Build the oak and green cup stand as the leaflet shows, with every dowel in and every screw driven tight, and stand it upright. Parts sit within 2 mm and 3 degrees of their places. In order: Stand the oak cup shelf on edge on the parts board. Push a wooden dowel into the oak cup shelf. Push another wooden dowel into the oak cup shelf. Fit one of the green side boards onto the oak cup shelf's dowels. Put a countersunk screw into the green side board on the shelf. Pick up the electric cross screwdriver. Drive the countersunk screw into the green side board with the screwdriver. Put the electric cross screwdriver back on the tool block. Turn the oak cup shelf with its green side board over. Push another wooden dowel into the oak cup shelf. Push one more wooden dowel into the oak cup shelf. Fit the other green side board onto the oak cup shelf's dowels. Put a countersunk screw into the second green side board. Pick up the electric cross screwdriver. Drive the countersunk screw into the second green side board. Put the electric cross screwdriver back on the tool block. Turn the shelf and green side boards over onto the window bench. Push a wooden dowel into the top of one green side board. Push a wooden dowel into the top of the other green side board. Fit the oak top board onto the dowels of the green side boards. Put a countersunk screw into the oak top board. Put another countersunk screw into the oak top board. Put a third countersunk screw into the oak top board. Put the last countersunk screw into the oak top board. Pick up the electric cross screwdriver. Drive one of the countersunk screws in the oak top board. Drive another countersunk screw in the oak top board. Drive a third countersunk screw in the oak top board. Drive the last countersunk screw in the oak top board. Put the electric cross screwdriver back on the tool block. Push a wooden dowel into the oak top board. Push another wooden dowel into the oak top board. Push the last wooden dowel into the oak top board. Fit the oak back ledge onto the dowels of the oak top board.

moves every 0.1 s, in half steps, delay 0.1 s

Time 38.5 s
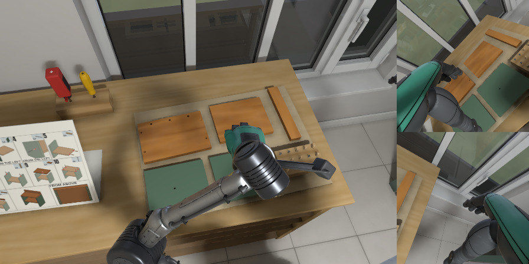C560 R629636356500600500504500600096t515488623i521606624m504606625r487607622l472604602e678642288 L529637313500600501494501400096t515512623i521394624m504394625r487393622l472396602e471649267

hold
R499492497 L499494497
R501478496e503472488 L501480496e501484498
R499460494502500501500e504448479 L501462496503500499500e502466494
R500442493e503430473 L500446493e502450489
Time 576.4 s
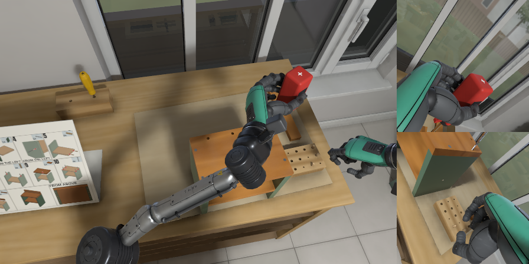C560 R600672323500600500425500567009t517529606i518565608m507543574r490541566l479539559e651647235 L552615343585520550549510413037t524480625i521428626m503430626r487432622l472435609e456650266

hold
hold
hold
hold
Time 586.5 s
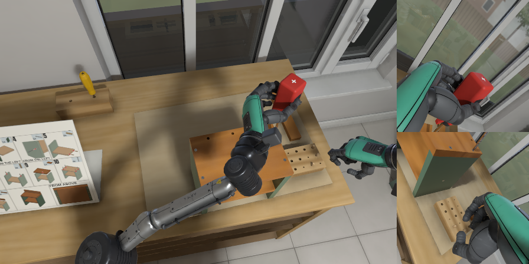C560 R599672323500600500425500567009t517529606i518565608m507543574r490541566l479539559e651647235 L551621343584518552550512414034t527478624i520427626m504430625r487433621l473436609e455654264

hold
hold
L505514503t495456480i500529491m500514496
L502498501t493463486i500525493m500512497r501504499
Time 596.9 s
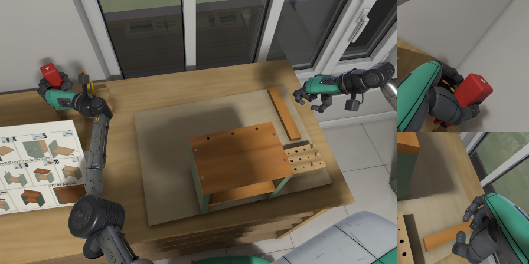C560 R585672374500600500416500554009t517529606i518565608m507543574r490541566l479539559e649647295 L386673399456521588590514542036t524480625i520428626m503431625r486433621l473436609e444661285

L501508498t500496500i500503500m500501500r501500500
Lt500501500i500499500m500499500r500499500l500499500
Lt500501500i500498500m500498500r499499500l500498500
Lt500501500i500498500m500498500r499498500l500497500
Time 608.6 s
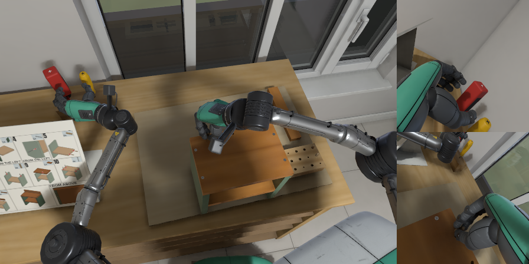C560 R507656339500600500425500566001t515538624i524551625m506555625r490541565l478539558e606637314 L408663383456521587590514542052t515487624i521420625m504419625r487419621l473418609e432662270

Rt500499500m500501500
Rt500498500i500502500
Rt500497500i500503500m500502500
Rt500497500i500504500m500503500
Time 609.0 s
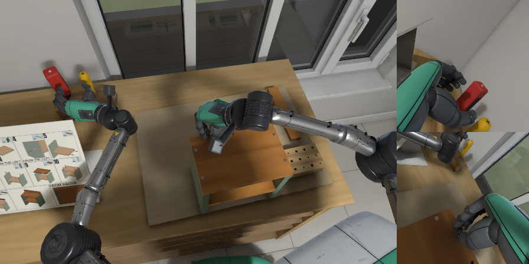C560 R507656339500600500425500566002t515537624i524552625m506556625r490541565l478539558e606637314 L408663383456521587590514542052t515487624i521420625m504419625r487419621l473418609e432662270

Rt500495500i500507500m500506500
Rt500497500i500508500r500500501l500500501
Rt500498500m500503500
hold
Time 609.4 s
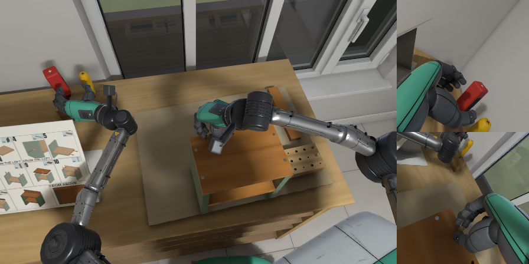C560 R507656339500600500425500566013t515532624i524559625m506562625r490541565l478539558e606637314 L408663383456521587590514542052t515487624i521420625m504419625r487419621l473418609e432662270

R500498500
R500482500
R499464502
R491468511
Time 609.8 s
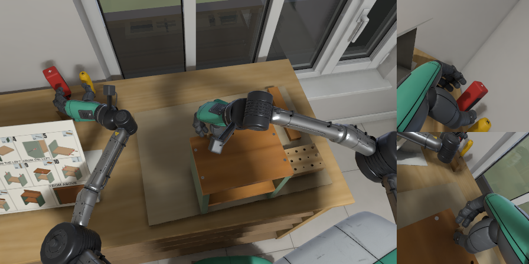C560 R507655339500600500425500566015t515532624i524562625m506562625r490541566l478539559e606636314 L408663383456521587590514542052t515487624i521420625m504419625r487419621l473418609e432662270

R481486521
R483506518
R493518507
R500524500e507506500
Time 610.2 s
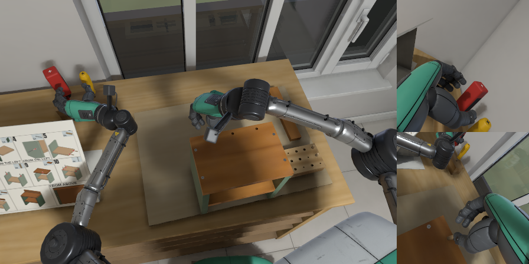C560 R504652342500600500425500566015t515532624i524562625m506562625r490541566l478539559e602634314 L408663383456521587590514542052t515487624i521420625m504419625r487419621l473418609e432662270

R501526498
R500532500
R499536502t501498501
R499518504
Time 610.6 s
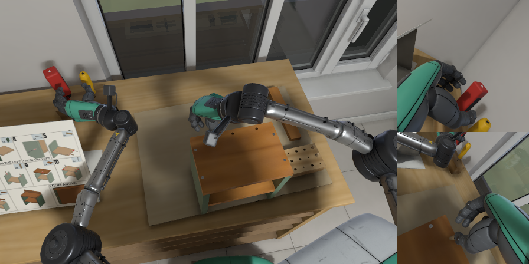C560 R504654342500600500425499566014t514533623i524562625m506562625r490541566l478539559e603635314 L408663382456521587590514542052t515487624i521420625m504419625r487419621l473418609e432662270

R499492504t502496502
R506464506t502496502
R517438504
R550442504t500501500
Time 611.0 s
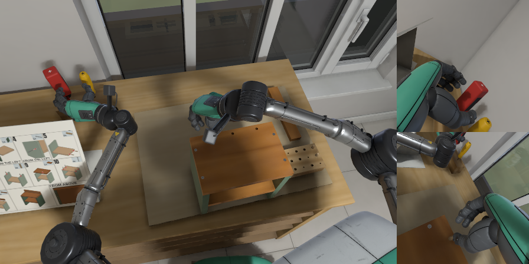C560 R505652342500600500425501566017t515530625i524562625m506562625r490541566l478539559e603634315 L407664383456521587590514542052t515487624i521420625m504419625r487419621l473418609e432662270

R584460507
R605476514e584502488
R607480515e586502482
R604480516
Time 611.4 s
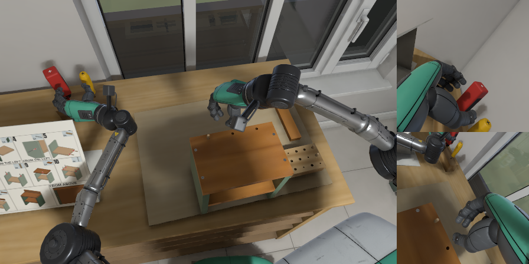C560 R519643344500600500425499566016t515531625i524562625m506562625r490541566l478539559e614632313 L408663383456521587590514542052t515487624i521420625m504419625r487419621l473418609e432662270

R603480515
R601492514
R597504513
R591520512
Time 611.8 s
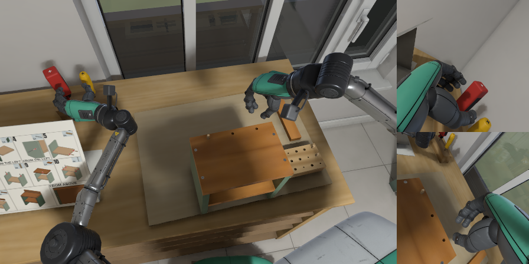C560 R541639348500600500425499566016t515531625i524562625m506562625r490541566l478539559e630634308 L408663383456521587590514542052t515487624i521420625m504419625r487419621l473418609e432662270

R583534512
R577552510
R573566509
R570578510e557528449
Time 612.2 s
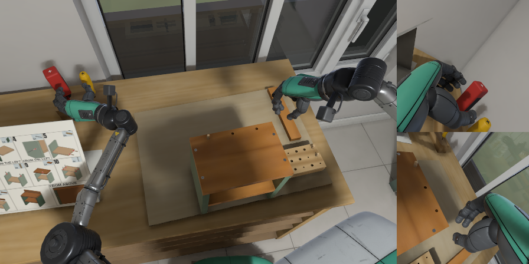C560 R559646350500600500425499566016t515531625i524562625m506562625r490541566l478539559e643639300 L408663383456521587590514542052t515487624i521420625m504419625r487419621l473418609e432662270

R568582509
R567584508
R567584508
R567584508
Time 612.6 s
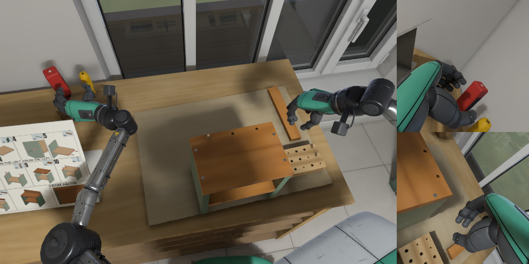C560 R573663353500600500425500566016t515531625i524562625m506562625r490541566l478539559e655646289 L408663383456521587590514542052t515487624i521420625m504419625r487419621l473418609e432662270

R567582508
R567582508
R567584508
R567584508
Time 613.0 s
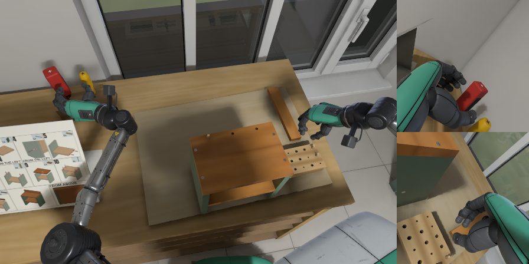C560 R587681355500600500425500566016t515531625i524562625m506562625r490541566l478539559e662649278 L408663383456521587590514542052t515487624i521420625m504419625r487419621l473418609e432662270

R564580508
R542552506
R518520502
hold
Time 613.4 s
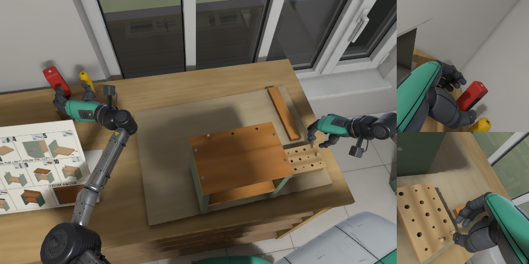C560 R599696356499600500425500566016t515531625i524562625m506562625r490541566l478539559e665650272 L408663383456521587590514542052t515487624i521420625m504419625r487419621l473418609e432662270

hold
hold
hold
R500518500
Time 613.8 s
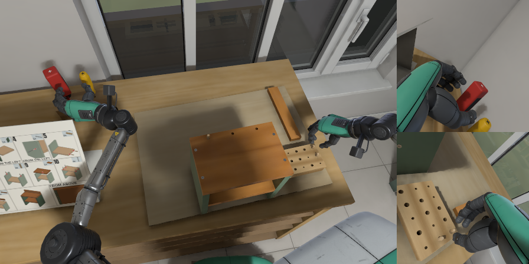C560 R600696356500600500425500566016t515531625i524562625m506562625r490541566l478539559e665650272 L408663383456521587590514542052t515487624i521420625m504419625r487419621l473418609e432662270

R500534500
R498538499
R498530499
R501518498
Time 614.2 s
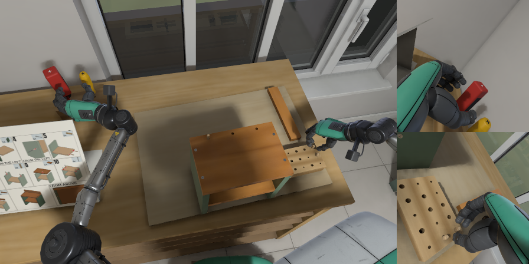C560 R599703356500600500425500566016t515531625i524562625m506562625r490541566l478539559e665651271 L408663383456521587590514542052t515487624i521420625m504419625r487419621l473418609e432662270

hold
hold
Rt499504499i500498500m500497500
Rt500506499i500496500m500495500 L500500500
hold
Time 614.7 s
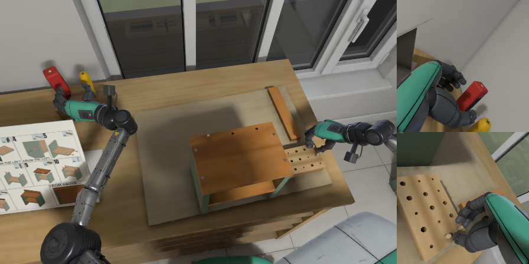C560 R600704356500600500425500566015t515532625i524562625m506562625r490541566l478539559e665652271 L408663383456521587590514542052t515487624i521420625m504419625r487419621l473418609e432662270

Rt500504500i500496500m500495500
Rt500503500i500496500m500495500
Rt500503500i500496500m500495500
Rt500504500i500495500m500495500
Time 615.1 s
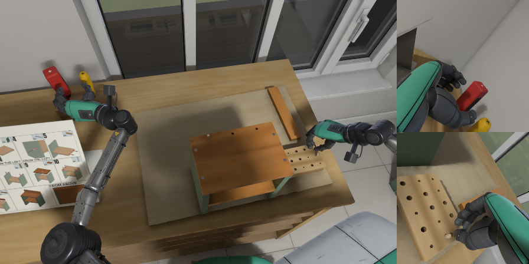C560 R600704356500600500425500566003t515538624i524557625m506556625r490541566l478539559e665652271 L408663383456521587590514542052t515487624i521420625m504419625r487419621l473418609e432662270

Rt500499500i500499500m500499500
R500498500t500500499l501500500
R500490500t500500499m500501499r500500499l501500499
R498480499t500503500i499498500m500499500
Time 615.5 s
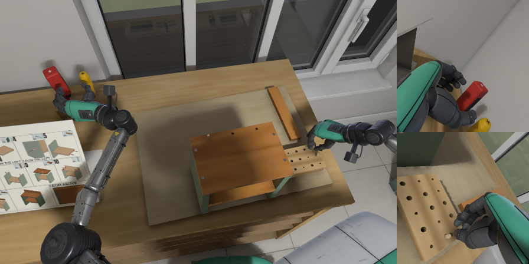C560 R600704356500600500425500566001t515538624i524555626m506553626r490541566l478539559e665652271 L408663383456521587590514542052t515487624i521420625m504419625r487419621l473418609e432662270

R498476499m500498500
R500472500t500502500e502486504
R497458501
R491440499m500499499
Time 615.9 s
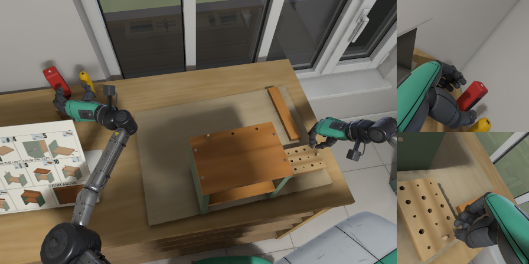C560 R599700356500600500425500566000t515539625i524555626m506552626r490540565l479539558e665650272 L408663383456521587590514542052t515487624i521420625m504419625r487419621l473418609e432662270

R472428496i500499499
R452422493
R437420490
R431418488
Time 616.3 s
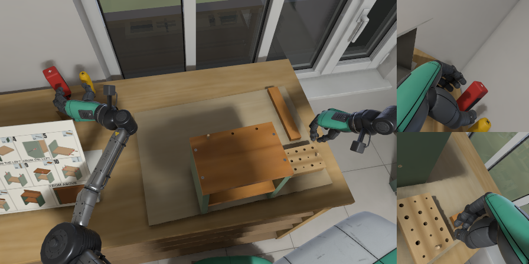C560 R594686355500600500425500566000t515539625i524554626m506552625r490540565l479539558e664648275 L408663383456521587590514542052t515487624i521420625m504419625r487419621l473418609e432662270

R428418489
R428420489
R431420488
R428420489e459476555
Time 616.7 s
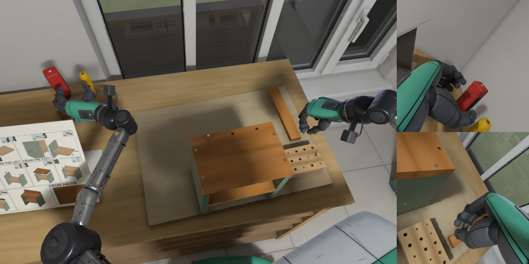C560 R579669353500600500425500566000t515539624i524555625m506552625r490540565l479539558e658647285 L408663383456521587590514542052t515487624i521420625m504419625r487419621l473418609e432662270

R424428488
R421436486
R416450486
R412458485
